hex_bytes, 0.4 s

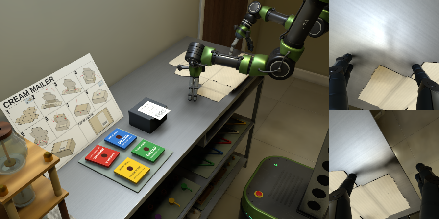R 424 875 1738, 0 100 0, 88 0 48, 126, tips 0 -70 147, 12 74 147, -12 74 147. L 137 875 1346, 0 100 0, 18 0 98, 126, tips 0 71 147, 12 -74 147, -12 -74 146. Base. Camera 891, 0 59 80, 100 0 0

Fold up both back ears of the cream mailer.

7E67C870B8008008000008007CA7EE8008008008008008007E283371680080080000080082D7ED800800800800800800800800800
